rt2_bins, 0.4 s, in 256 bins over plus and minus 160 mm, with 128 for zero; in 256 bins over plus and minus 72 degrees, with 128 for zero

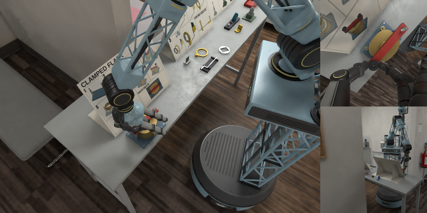R 560 371 114, -6 -9 -99, -94 -33 9, 24, tips 0 -25 176, 30 125 157, 0 22 177, -30 124 157. Base. Camera 303 749 924, 20 -53 -83, -93 -36 0

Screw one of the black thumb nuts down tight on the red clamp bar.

0 127 129 128 128 123 64 244 128 138 124 128 120 134 128 114 120 128 120 134 128 128 128
